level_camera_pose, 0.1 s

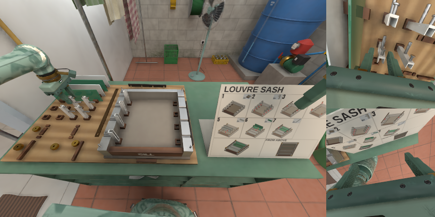R 388 187 168, 1 100 -1, 99 -1 -10, 110. L -468 391 394, 0 100 1, -1 1 -100, 32. Base. Head 5 50. Camera 1245, 0 77 64, 100 0 0
R597547292501600499599499490110 L383598348500600501499501400032 B500500500 E500500

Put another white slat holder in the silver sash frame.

L383598348500600501499501400000
